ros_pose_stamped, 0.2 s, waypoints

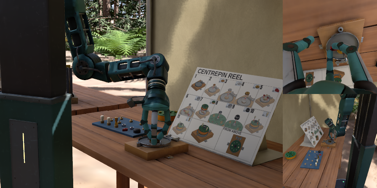R 62 -361 71, 0 0 -100, 94 34 0, 41, tips 0 -56 153, 13 8 152, -12 7 152. Base. Camera -1225 -934 477, 88 43 -18, 44 -90 1
pose: {position: {x: 0.0623, y: -0.3607, z: 0.0710}, orientation: {x: -0.573, y: -0.819, z: 0.000, w: 0.003}}
gripper: {position: 0.0405}
thumb: {thumb_x: 0.0000, thumb_y: -0.0562, thumb_z: 0.1526}
index: {index_x: 0.0132, index_y: 0.0076, index_z: 0.1523}
middle: {middle_x: -0.0124, middle_y: 0.0072, middle_z: 0.1524}
base: {forward: 0.0000, left: 0.0000, turn_left: 0.000}

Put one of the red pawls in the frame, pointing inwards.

pose: {position: {x: 0.0797, y: -0.3755, z: 0.0699}, orientation: {x: -0.443, y: -0.897, z: 0.001, w: 0.002}}
gripper: {position: 0.0255}
thumb: {thumb_x: 0.0000, thumb_y: -0.0558, thumb_z: 0.1519}
index: {index_x: 0.0085, index_y: 0.0052, index_z: 0.1500}
middle: {middle_x: -0.0077, middle_y: 0.0044, middle_z: 0.1501}
base: {forward: 0.0000, left: 0.0000, turn_left: -0.001}
